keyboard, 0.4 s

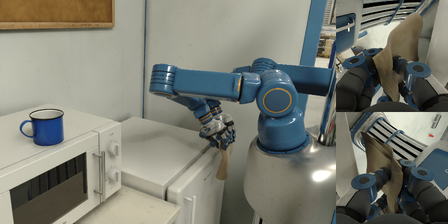R 289 512 1239, 44 81 -38, 76 -56 -33, 1, tips 0 -12 118, 16 13 121, -15 11 121. L 250 512 1167, 56 81 -18, -67 57 47, 0, tips 0 8 116, 15 -16 118, -15 -14 118. Camera 1426, 1 31 95, 100 -5 0

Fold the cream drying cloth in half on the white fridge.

R> a3 f2 w2 x1 L> a3 f2 w2 x1
